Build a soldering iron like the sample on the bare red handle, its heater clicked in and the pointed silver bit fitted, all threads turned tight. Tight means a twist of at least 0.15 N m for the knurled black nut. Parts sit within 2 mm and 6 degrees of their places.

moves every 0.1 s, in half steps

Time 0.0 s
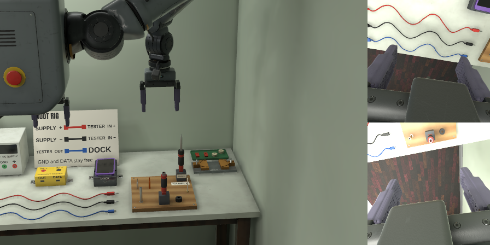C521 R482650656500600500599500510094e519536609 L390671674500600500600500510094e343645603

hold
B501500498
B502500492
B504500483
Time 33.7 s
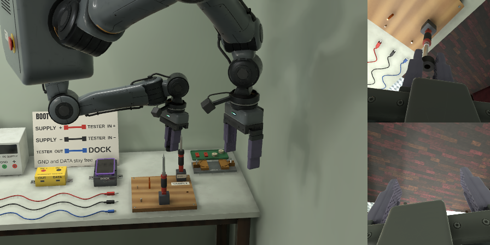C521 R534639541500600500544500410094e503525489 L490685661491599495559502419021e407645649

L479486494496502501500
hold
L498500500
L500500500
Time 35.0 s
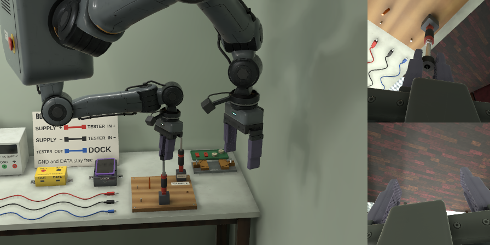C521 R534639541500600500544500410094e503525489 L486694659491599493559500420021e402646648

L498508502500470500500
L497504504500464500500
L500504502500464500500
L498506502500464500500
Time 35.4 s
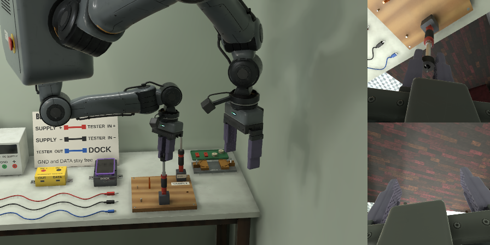C521 R534639541500600500544500410094e503525489 L486694660493599491579500438021e401646647

L498506502500466500500
L498506500500480500500
L498506500
hold
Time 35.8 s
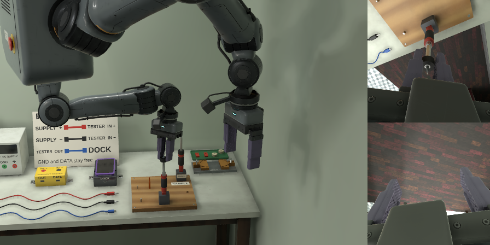C521 R534639541500600500544500410094e503525489 L485695660494599490586500448021e400646647

hold
L500510500
L500524500500498500500
L500536500
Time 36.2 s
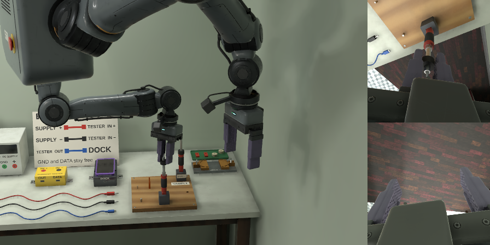C521 R534639541500600500544500410094e503525489 L485699660494599490586500449021e400646647

L500540500
L500532500
L500520500
L500512500
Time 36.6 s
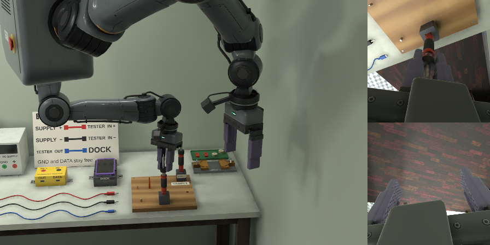C521 R534639541500600500544500410094e503525489 L485705660494599490586500449021e400646647

L500508500
L500506500
L500504500
L500502500
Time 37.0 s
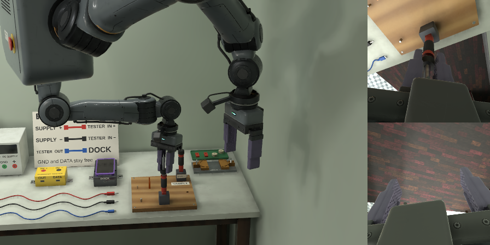C521 R534639541500600500544500410094e503525489 L485706660494599490586500449021e400646647

hold
hold
L500504500
L500508500500500500511
hold
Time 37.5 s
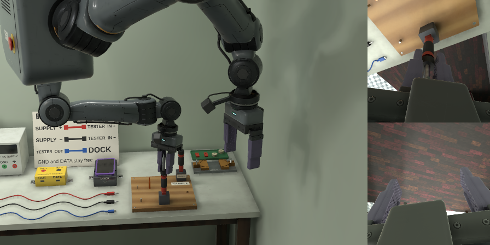C521 R534639541500600500544500410094e503525489 L485707660494599490586500449021e400646647

hold
hold
hold
hold
L498500498505500497500
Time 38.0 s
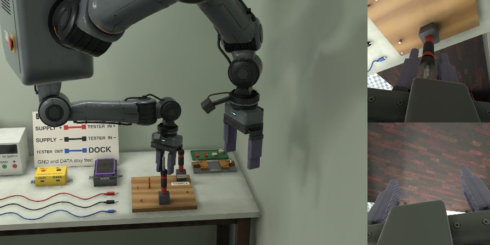C521 R534639541500600500544500410094e503525489 L485707660494599490586500449032e400646647

L497502495509500495500
L497504495511500496500
L499504496511500494500
L499502496509500493500
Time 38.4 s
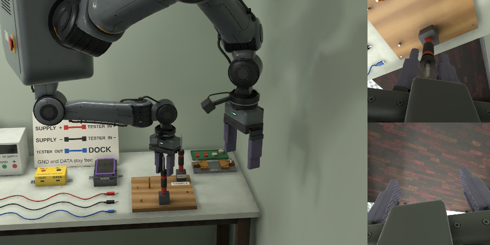C521 R534639541500600500544500410094e503525489 L485708659498600498586500449032e396646651

L497502495507494495496
L499502496502454498500
L498502498500412500500
L500500498500394500500
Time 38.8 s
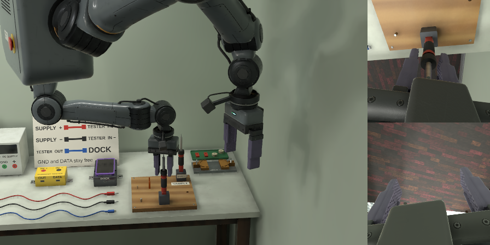C521 R534639541500600500544500410094e503525489 L484708658500600500600500492028e395646653

L500500500500392500500
L500500500500392500488
L500500500502400500500
L500500500502438500500
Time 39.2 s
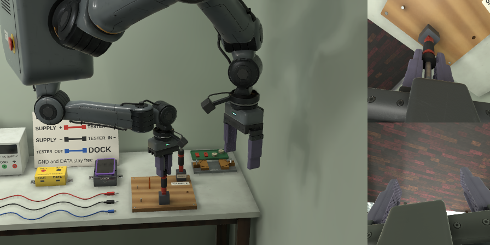C521 R534639540500600500544500410094e503525489 L484708658500600500578500563021e397646653

hold
L500500500500496500500
hold
L500500500500506500500
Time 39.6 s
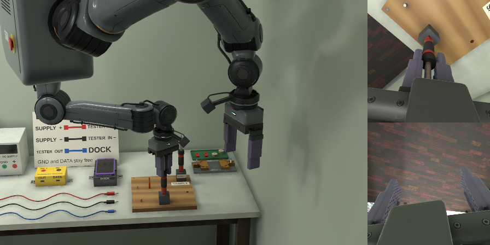C521 R534639541500600500544500410094e503525489 L484708658500600500576500565021e398646653

L500500500500546500500
L500500500500588500500
L500500500500606500500
L500500500500608500500
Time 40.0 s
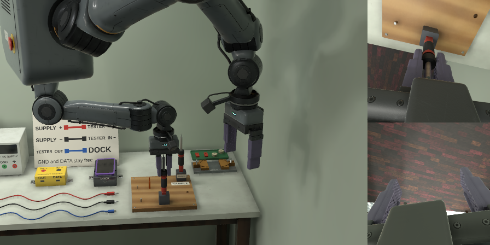C521 R534639541500600500544500410094e503525489 L484708658500600501600500505021e396646654

L500500500500608500500
L500500502500608500500
L500500500500610500500
L500500500500608502500
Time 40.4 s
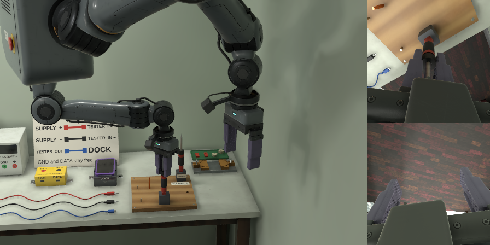C521 R534639541500600500544500410094e503525489 L484708658500600501571500429021e394646653

L500500500500608502500
L500500500500608500500
L500500500500608500500
L500500500500608502500
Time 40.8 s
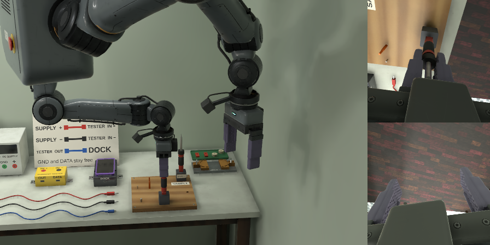C521 R534639541500600500544500410094e503525489 L484708658501600500495500400021e395646653

L500498500500608502500
L500498502500608500500
L500500500500608500500
L500500500500608502500e528498505
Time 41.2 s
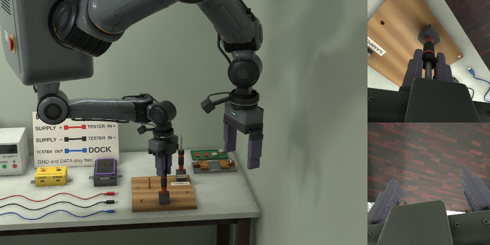C521 R534639541500600500544500410094e503525489 L484708658500600500423501436021e398646653

L500500500500610502500
L500500500500608500500
L500500500500608500500
L500500500500608502500e520498503
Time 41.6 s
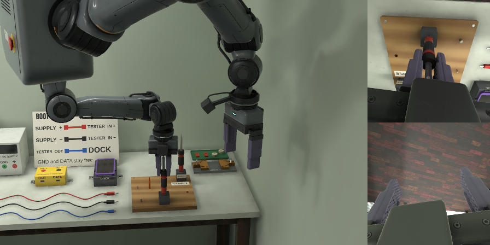C521 R534639541500600500544500410094e503525489 L484708658500600500401500515021e403646656

L500498500500608500500e506500499
L500500500500608500500e498500498
L500500500500610500500e502500498
L500500500500610500500e502500500
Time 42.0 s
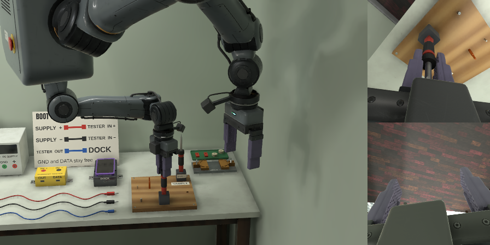C521 R534639541500600500544500410094e503525489 L485708658500600500445500583021e405646656

L500500502500610500500e498500500
L500500500500608500510e498500500
L500500500500608500507e500498502
L500500500500602500500e506498503
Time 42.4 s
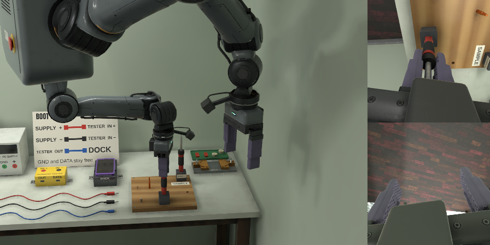C521 R534639541500600500544500410094e503525489 L485708658500600500524500597021e404646656

L500500500500564500500
hold
L500498500
hold
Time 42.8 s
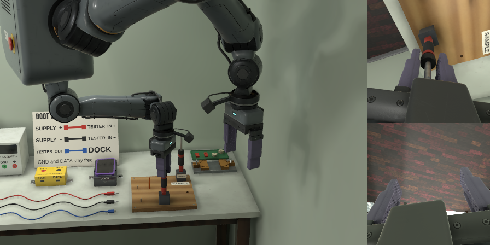C521 R534639541500600500544500410094e503525489 L484708658500600500541500591028e405646656

L500500500
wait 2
L500500500500454500500
L500500500500408500500
L498500498500392500500
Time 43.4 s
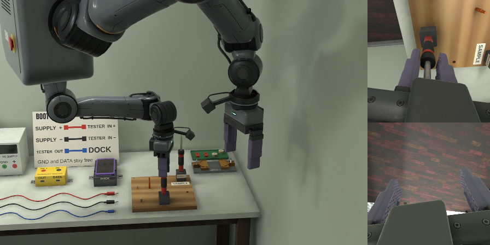C521 R534639541500600500544500410094e503525489 L484708658500600500508500600028e403646655

L500500500502392500500
L500500502502392500500
L500500502500392498500
L498500500500392498500
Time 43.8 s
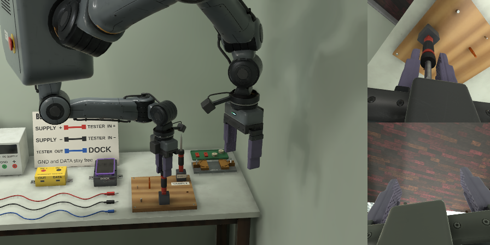C521 R534639541500600500544500410094e503525489 L484708658500600500431500572028e398646653

L500500498500392500500
L502500498500392500500
L500500500502392500500
L498500502502392500500
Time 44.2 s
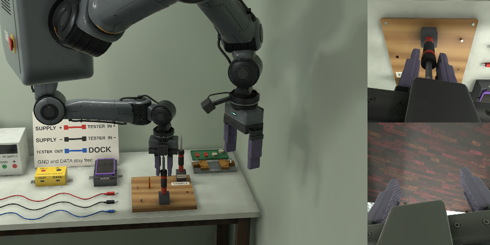C521 R534639541500600500544500410094e503525489 L484708658500600500400500498028e395646653

L500500502500392500500
L500500500500392500500
L500500498500392500500
L500500500502392500500
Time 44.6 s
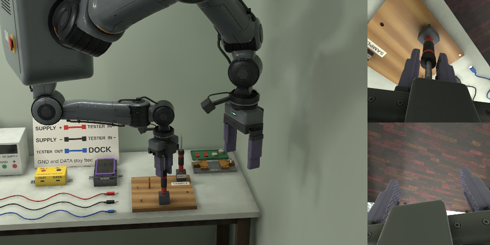C521 R534639541500600500544500410094e503525489 L484708658500600500435500424028e394646653

L500500500502392500500
L502500500500390500500
L500500500500392498500
L500500498500392500500
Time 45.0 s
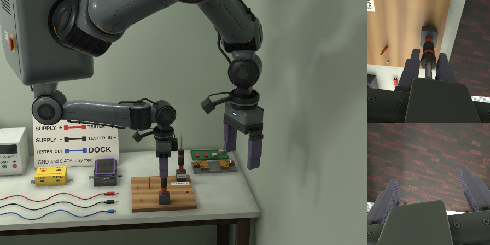C521 R534639541500600500544500410094e503525489 L484708658500600500513500401028e395646653

L500500500500392500500e522498502
L502500500500392500500
L500500500500392500500
L500500500502392500500
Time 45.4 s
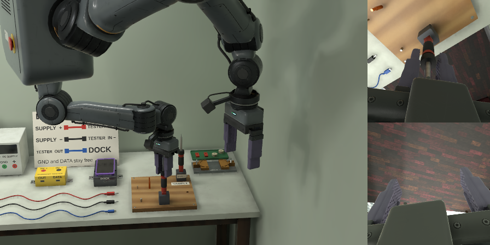C521 R534639541500600500544500410094e503525489 L484708658501600500582499443028e399646652

L500500500502392502500
L502500500500392500500
L500500500500392500488e517498495
L498500500500392500500e506500503
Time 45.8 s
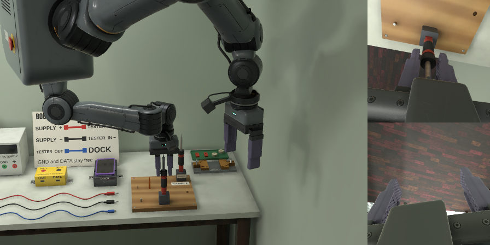C521 R534639540500600500544500410094e503525489 L485708658500600500597500522028e404646651

L500500502500398500500e499500504
L500500500500438500500
L500500500500480500500
hold
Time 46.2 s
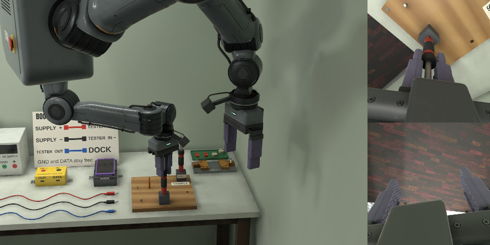C521 R534639541500600500544500410094e503525489 L484708658500600500576500566021e405646652

L500500500500500500500
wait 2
L500500500500546500500
L500500500500592500500
L500500500500608500500
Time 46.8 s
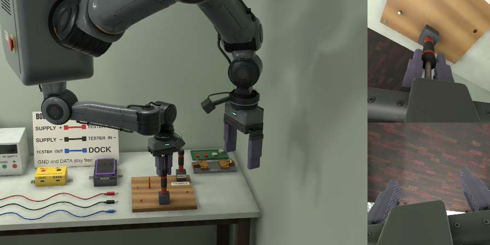C521 R534639541500600500544500410094e503525489 L484708658500600500593500536021e402646653

L500500500500610500500
L500500500500610500500
L500500500498608500500
L500500500500608500500
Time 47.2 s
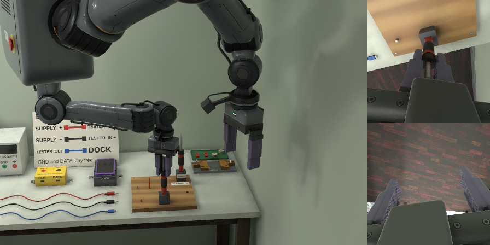C521 R534639541500600500544500410094e503525489 L485708658500600500589500454021e397646653

L500500500500608500500
L500500500500608500500
L500500500500608500500
L500500500500608500500
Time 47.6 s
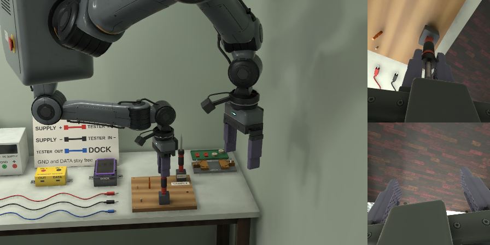C521 R534639541500600500544500410094e503525489 L485708658500600500526500403021e394647653

L500500500500608502500
L500500500500608502500
L500500500500608500500
L500500500500608500500
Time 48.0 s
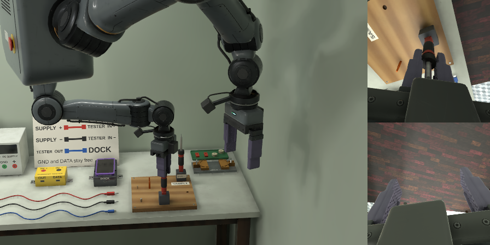C521 R534639541500600500544500410094e503525489 L485708658500600500446500416021e394647653

L500498502500608500500
L500498500500608500500
L500500500500608500500
L500500502500608502500
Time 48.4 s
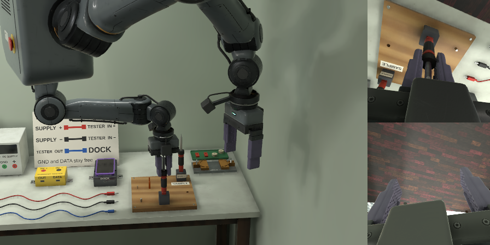C521 R534639541500600500544500410094e503525489 L484708658501600500401501483021e396647653

L500500500500608502500
L500500500500608500500
L500500500500608500500
L500498500500608500500
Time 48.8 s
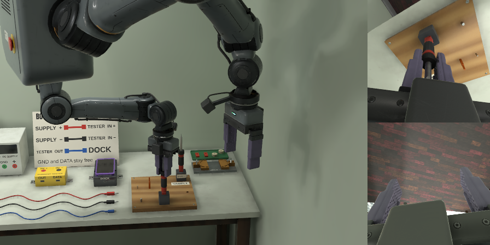C521 R534639541500600500544500410094e503525489 L484708658500600500421500562021e400646654

L500498500500610500500
L500500500500608502500e521496506
L500500500500608502510e510498502
L500500500500608500506e504498501
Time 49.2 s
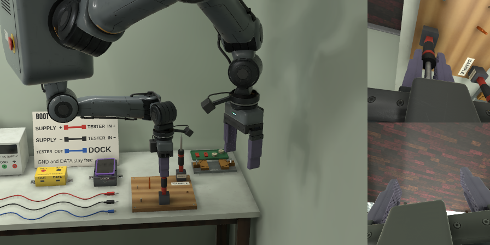C521 R534639541500600500544500410094e503525489 L485708658500600500494500600021e404646656

L500500500500602500500e506500503
L500500500500564500500
hold
hold
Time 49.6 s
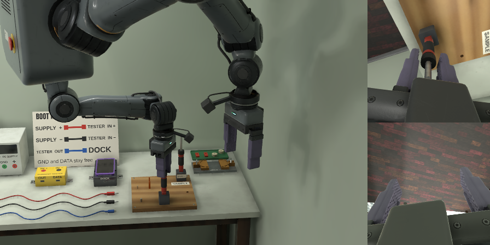C521 R534639541500600500544500410094e503525489 L484708658500600500541500591027e405645656

hold
hold
hold
L500500500500454500500
L500500500500408500500
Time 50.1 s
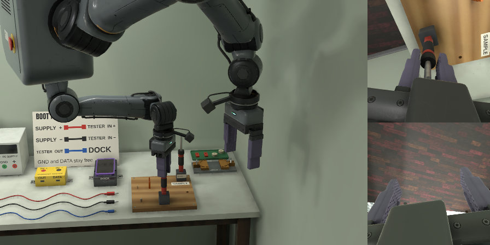C521 R534639541500600500544500410094e503525489 L485708658500600500528500596027e404646656

L498500500500392500500
L500500500500390500500
L500500500502390500500
L500500500502392500500
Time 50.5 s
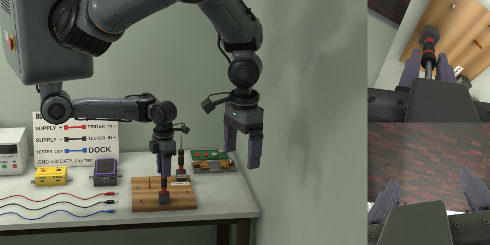C521 R534639541500600500544500410094e503525489 L485708658500600500447500585027e399646653

L498500502500392500500
L500500500500392498500
L500500500502392498500
L500500500502392500500
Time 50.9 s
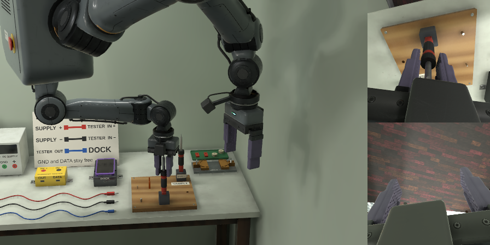C521 R534639541500600500544500410094e503525489 L484708658500600500402500518027e395646653

L500500500500392500500
L500500500500392500500
L500500500500392500500
L500500500500392500500
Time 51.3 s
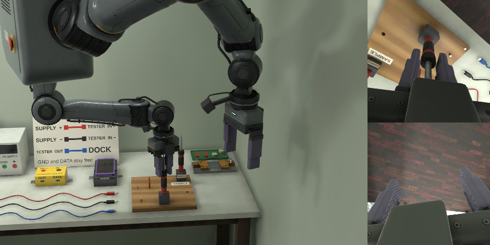C521 R534639541500600500544500410094e503525489 L484708658500600500421500439027e394646653

L500500500502392500500
L500500500502392500500
L502500500500392500500
L500500500500392500500
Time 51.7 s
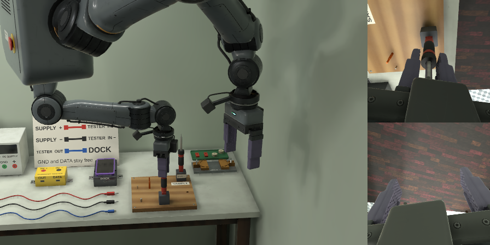C521 R534639541500600500544500410094e503525489 L484708658500600500492500400027e395646653

L500498500500392500500
L500500500500392500500e520500501
L500500500500392500500
L500500498502392500500
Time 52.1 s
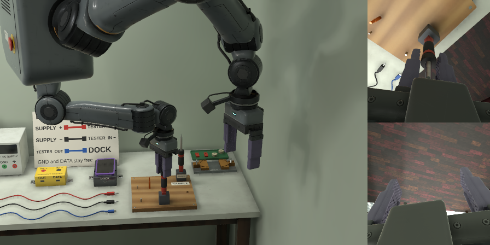C521 R534639541500600500544500410094e503525489 L484708658500600500569499427027e398646653

L500500500502392500500
L500500500500392500500
L500500500500392500500
L500500500500392500489e521496495
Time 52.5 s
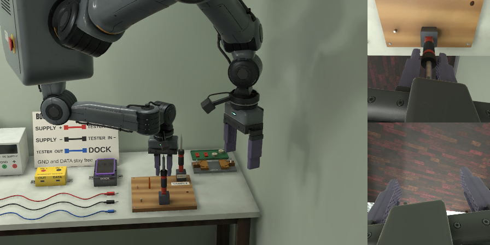C521 R534639541500600500544500410094e503525489 L484708658500600500600500502027e403646652

L502500500500392500500e508498499
L500500500500398500500e500498502
L500500502500438500500
L500500500500480500500
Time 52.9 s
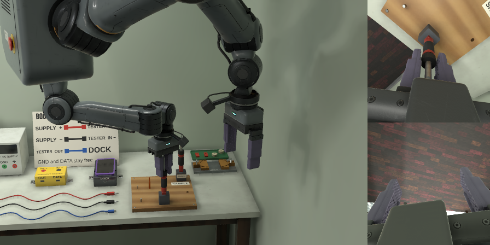C521 R534639541500600500544500410094e503525489 L484708658501600500576499565022e405646651

hold
L500500500500500500500
hold
hold
L500500500500546500500
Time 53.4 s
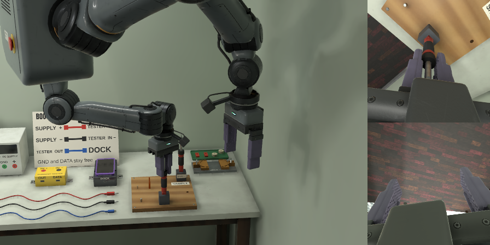C521 R534639541500600500544500410094e503525489 L485708658500600500578500562021e405646652

L500500500500592500500
L500500500500608500500
L500500500500610500500
L500500500500610500500
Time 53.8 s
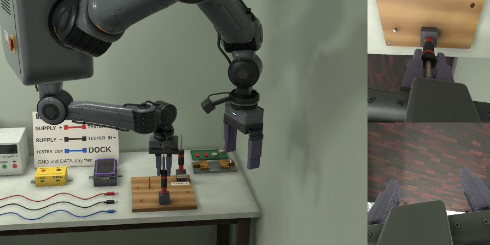C521 R534639541500600500544500410094e503525489 L485708658500600500599500484021e400646653

L500500500500608500500
L500500500500608500500
L500500500500608500500
L500500500500608500500
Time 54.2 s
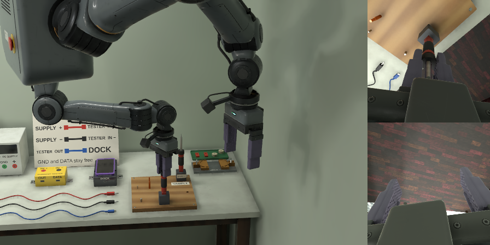C521 R534639541500600500544500410094e503525489 L485708658500600500555500416021e396646653

L500500500500608500500
L500500500500608500500
L500500500500608500500
L500500500500608500500
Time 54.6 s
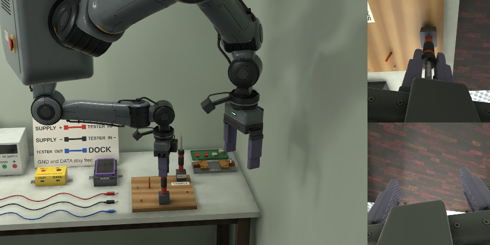C521 R534639541500600500544500410094e503525489 L485708658500600500475500403021e394646653

L500500500500608500500
L500500502500608500500
L500500500500608500500
L500500500500610500500
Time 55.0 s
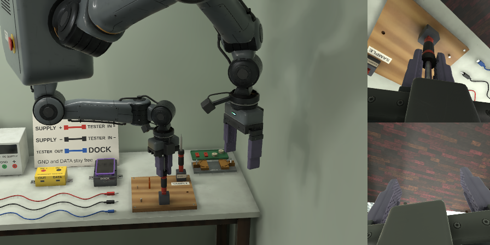C521 R534639541500600500544500410094e503525489 L484708658500600500411500454021e395646653

L500500500500610500500
L500500500500608500500
L500500500500608500500
L500500500500608500500
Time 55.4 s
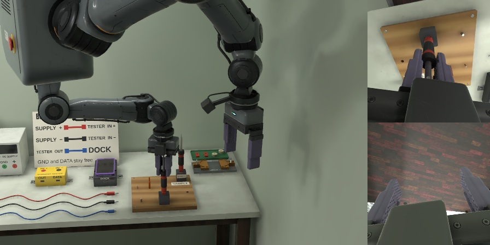C521 R534639541500600500544500410094e503525489 L484708658500600500406500535021e398646653

L500500500500608500500
L500500500500608500500
L500500500500608500500
L500500500500608500500e519496509
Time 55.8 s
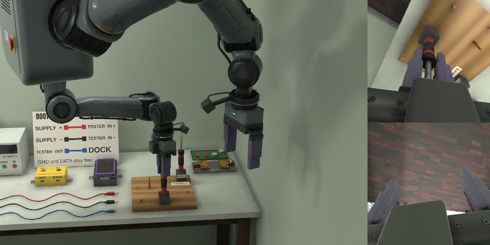C521 R534639541500600500544500410094e503525489 L484708658500600500463500593021e403646655

L500500500500608500510e508498503
L500500500500608500506e504500501
L500500500500602500500e506498501
L500500500500562500500
